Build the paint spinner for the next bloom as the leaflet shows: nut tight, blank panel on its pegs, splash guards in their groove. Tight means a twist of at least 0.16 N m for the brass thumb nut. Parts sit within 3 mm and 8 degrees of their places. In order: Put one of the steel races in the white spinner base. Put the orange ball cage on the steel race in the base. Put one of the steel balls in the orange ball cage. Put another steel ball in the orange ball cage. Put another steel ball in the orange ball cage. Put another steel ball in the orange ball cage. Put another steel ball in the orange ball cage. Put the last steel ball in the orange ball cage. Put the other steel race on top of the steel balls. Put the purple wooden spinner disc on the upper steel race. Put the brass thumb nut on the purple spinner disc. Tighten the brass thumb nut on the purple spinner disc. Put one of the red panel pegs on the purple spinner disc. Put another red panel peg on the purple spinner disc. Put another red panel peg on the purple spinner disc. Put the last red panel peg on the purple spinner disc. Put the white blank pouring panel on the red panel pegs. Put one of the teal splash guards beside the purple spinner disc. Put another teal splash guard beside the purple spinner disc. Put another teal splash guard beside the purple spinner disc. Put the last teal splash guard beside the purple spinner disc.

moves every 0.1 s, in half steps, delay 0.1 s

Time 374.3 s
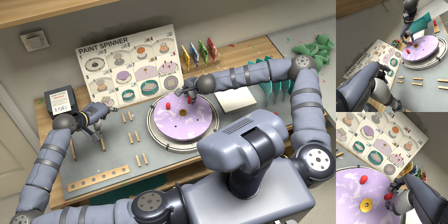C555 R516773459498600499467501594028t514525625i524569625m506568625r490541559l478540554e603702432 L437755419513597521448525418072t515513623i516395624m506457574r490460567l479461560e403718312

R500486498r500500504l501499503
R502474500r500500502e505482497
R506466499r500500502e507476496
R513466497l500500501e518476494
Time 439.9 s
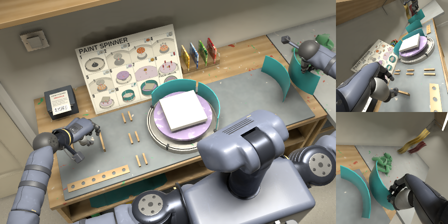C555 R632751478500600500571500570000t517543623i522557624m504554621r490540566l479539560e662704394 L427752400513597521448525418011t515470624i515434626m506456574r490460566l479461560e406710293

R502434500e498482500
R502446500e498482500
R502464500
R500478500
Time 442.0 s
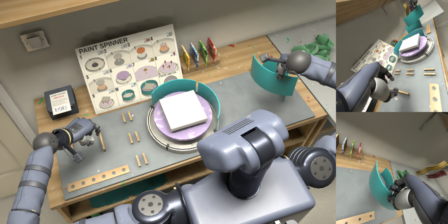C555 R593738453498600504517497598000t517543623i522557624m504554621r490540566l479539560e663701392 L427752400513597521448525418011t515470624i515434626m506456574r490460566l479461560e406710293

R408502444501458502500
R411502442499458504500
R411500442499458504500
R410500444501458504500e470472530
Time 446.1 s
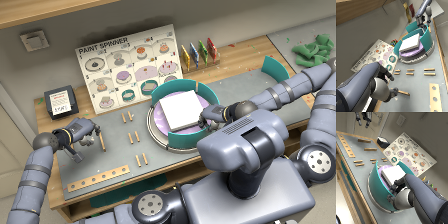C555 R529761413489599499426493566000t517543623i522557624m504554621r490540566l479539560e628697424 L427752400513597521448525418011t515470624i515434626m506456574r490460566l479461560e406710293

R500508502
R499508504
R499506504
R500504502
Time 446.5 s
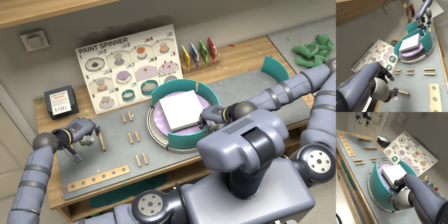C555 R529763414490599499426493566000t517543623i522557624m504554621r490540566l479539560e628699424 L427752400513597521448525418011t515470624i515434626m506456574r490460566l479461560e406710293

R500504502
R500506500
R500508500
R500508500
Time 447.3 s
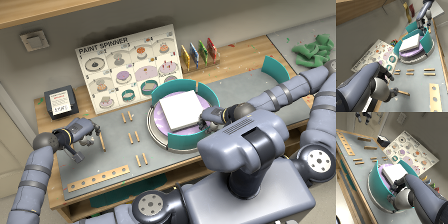C555 R529765414489599499426492566000t517543622i522557624m504554620r490540566l479539560e627701424 L428752400513597521448525418011t515470624i515434626m506456574r490460566l479461560e406710293

R500498498
hold
hold
hold
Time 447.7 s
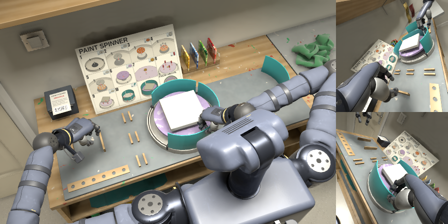C555 R529765414489599499426492566000t517543622i522557624m504554621r490540566l479539560e628701424 L427752400513597521448525418011t515470624i515434626m506456574r490460566l479461560e406710293

hold
R500496500
R500492500
R500488500
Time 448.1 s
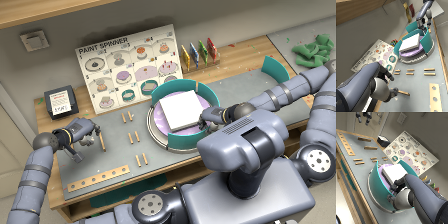C555 R529764414489599499425493566000t517543622i522557624m504554621r490540566l479539560e628700424 L427752400513597521448525418011t515470624i515434626m506456574r490460566l479461560e406710293

R500486500
R500488500
R500490500
hold
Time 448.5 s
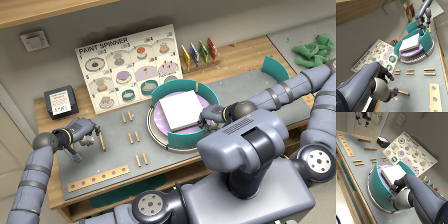C555 R529762414489599499425493566000t517543622i522557624m504554621r490540566l479539560e628699424 L427752400513597521448525418011t515470624i515434626m506456574r490460566l479461560e406710293

R500496500
hold
hold
hold
R500498498
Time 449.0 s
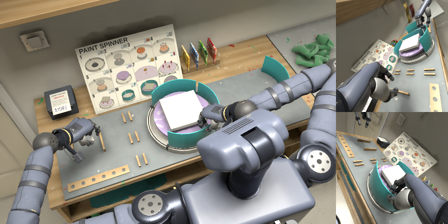C555 R529761414489599499425493566000t517543622i522557624m504554621r490540566l479539560e628698424 L427752400513597521448525418011t515470624i515434626m506456574r490460566l479461560e406710293

R503496497498502500500
R503496497
R500500498
R500506500
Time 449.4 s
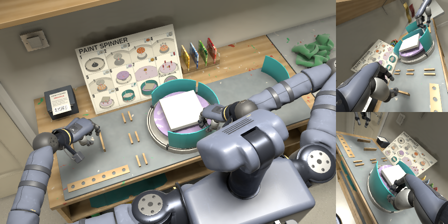C555 R529761413490599498426493567000t517543622i522557624m504554621r490540566l479539560e628698424 L427752400513597521448525418011t515470624i515434626m506456574r490460566l479461560e406710293

R500508502
R500508502
R500508502
R499508504
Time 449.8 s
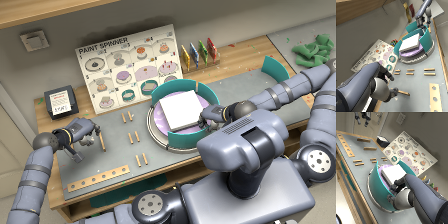C555 R529763414490599498426493567000t517543622i522557624m504554621r490540566l479539560e628699424 L427752400513597521448525418011t515470624i515434626m506456574r490460566l479461560e406710293

R499506504
R500504502
R500504500
R500506500
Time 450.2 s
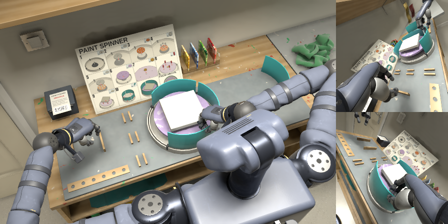C555 R529764414490599498426493567000t517543622i522557624m504554621r490540566l479539560e627700424 L427752400513597521448525418011t515470624i515434626m506456574r490460566l479461560e406710293

R500508500
R500510500
R500512500
R502498500
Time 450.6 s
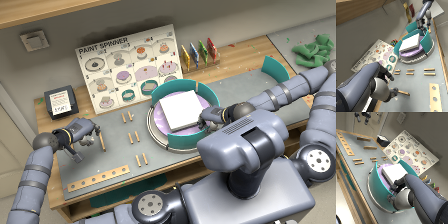C555 R528765414489599499426493567000t517543622i522557624m504554620r490540566l479539560e627702424 L427752400513597521448525418011t515470624i515434626m506456574r490460566l479461560e406710293

hold
hold
hold
hold
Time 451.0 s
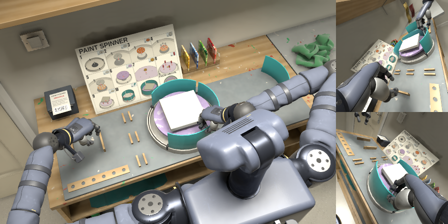C555 R529765414490599498426493567000t517543622i522557624m504554621r490540566l479539560e627701424 L427752400513597521448525418011t515470624i515434626m506456574r490460566l479461560e406710293

hold
R500496500
R500490498
R500486498
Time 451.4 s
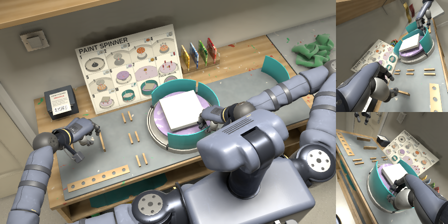C555 R529764414490599498426493567000t517543622i522557624m504554621r490540566l479539560e628700424 L427752400513597521448525418011t515470624i515434626m506456574r490460566l479461560e406710293

R502486500
R501488502
R500490500
R500492500
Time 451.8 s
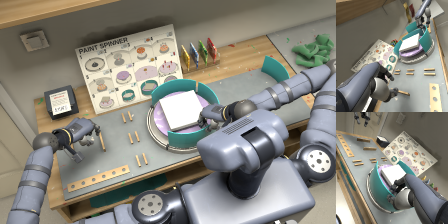C555 R529762414490599498426493567000t517543622i522557624m504554621r490540566l479539560e628699424 L427752400513597521448525418011t515470624i515434626m506456574r490460566l479461560e406710293

hold
R500498500
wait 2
R501496496
R501494494
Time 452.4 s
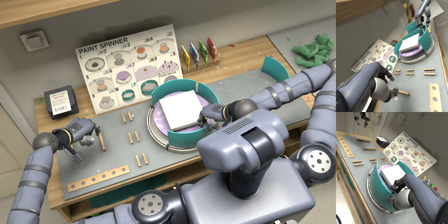C555 R529761414490599498426493567000t517543622i522557624m504554621r490540566l479539560e628698424 L427752400513597521448525418011t515470624i515434626m506456574r490460566l479461560e406710293

R502492492501498502500
R501494494
R501498496
R500502498
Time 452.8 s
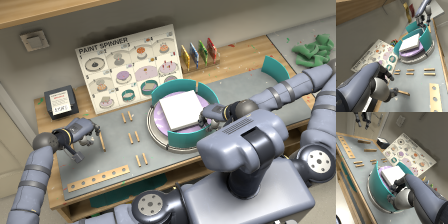C555 R529760413489599499426492566000t517543622i522557624m504554621r490540566l479539560e629698423 L427752400513597521448525418011t515470624i515434626m506456574r490460566l479461560e406710293

R500504500
hold
hold
hold
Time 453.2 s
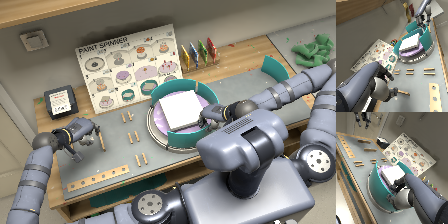C555 R529760413489599499426492566000t517543622i522557624m504554621r490540566l479539560e629699423 L427752400513597521448525418011t515470624i515434626m506456574r490460566l479461560e406710293

R502504499
R502508499500502498500
R502510499
R500508498
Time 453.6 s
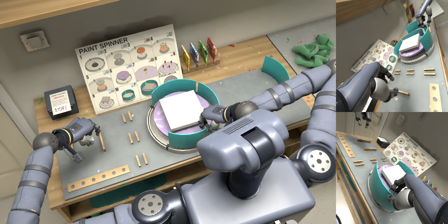C555 R529762413490599499426493567000t517543622i522557624m504554621r490540566l479539560e628699424 L427752400513597521448525418011t515470624i515434626m506456574r490460566l479461560e406710293

R500508500
R499508504
R499506506
R497506503
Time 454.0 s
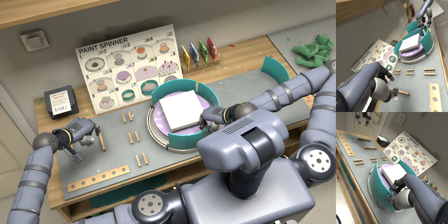C555 R529763413490599499426493567000t517543622i522557624m504554621r490540566l479539560e628701424 L427752400513597521448525418011t515470624i515434626m506456574r490460566l479461560e406710293

hold
R500504500
R502506500
R502510500
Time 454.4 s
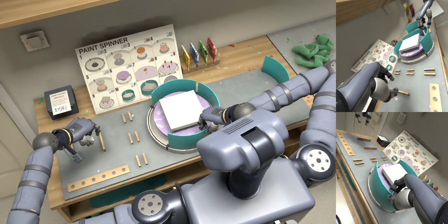C555 R529765414490599499426493567000t517543622i522557624m504554621r490540566l479539560e628702424 L427752400513597521448525418011t515470624i515434626m506456574r490460566l479461560e406710293

R500510500
R500500500
hold
hold
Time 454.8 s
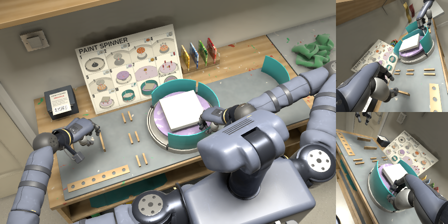C555 R529765413489599499426492567000t517543622i522557624m504554621r490540566l479539560e628702424 L427752400513597521448525418011t515470624i515434626m506456574r490460566l479461560e406710293

hold
hold
hold
R500496500
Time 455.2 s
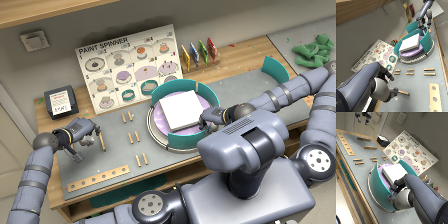C555 R529765414489599499426493567000t517543622i522557624m504554621r490540566l479539560e628702424 L427752400513597521448525418011t515470624i515434626m506456574r490460566l479461560e406710293

R500492500
R500488500
R500486500
R500488500
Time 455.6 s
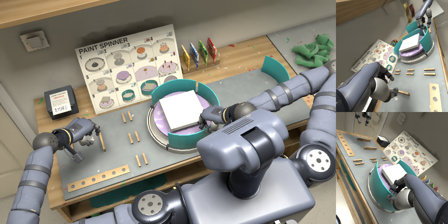C555 R529763414490599499426493567000t517543622i522557624m504554621r490540566l479539560e628701424 L427752400513597521448525418011t515470624i515434626m506456574r490460566l479461560e406710293

R500490500
hold
R500496500
hold
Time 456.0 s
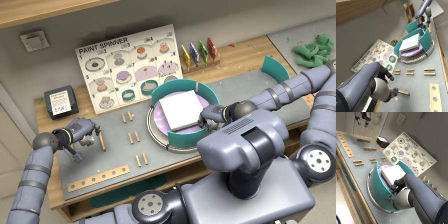C555 R529761414490599499426493567000t517543622i522557624m504554621r490540566l479539560e628700424 L427752400513597521448525418011t515470624i515434626m506456574r490460566l479461560e406710293

hold
hold
R502498499
R502496499
R500498500
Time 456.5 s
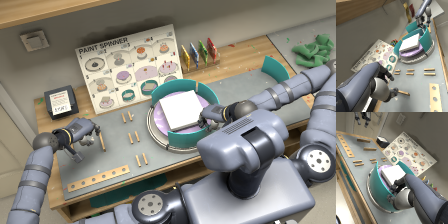C555 R529761414490599499426493567000t517543622i522557624m504554621r490540566l479539560e628700424 L427752400513597521448525418011t515470624i515434626m506456574r490460566l479461560e406710293

R500502500500498500500
R500506500
R500508502
R500508502
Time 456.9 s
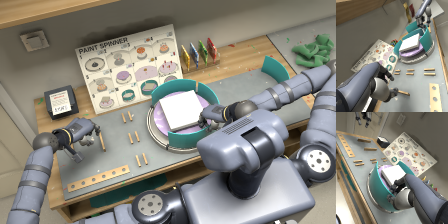C555 R529761414490599499425493566000t517543622i522557624m504554621r490540566l479539560e628700424 L427752400513597521448525418011t515470624i515434626m506456574r490460566l479461560e406710293

R499508504
R499508504
R499506504
R500504502
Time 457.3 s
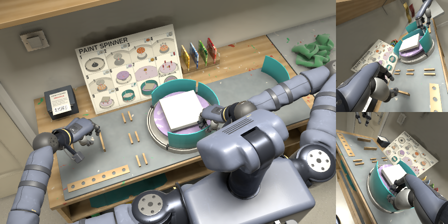C555 R529763414490599499425493566000t517543622i522557624m504554621r490540566l479539560e628701424 L427752400513597521448525418011t515470624i515434626m506456574r490460566l479461560e406710293

R500504500
R500506500
R500510500
R500510500
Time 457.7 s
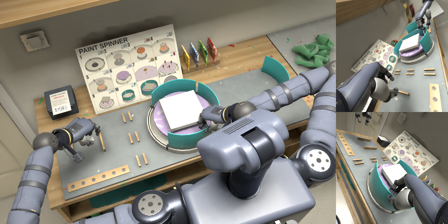C555 R529765415490599499425493566000t517543622i522557624m504554621r490540566l479539560e628703424 L427752400513597521448525418011t515470624i515434626m506456574r490460566l479461560e406710293

R500510500
R500510500
R500510500
R500510500
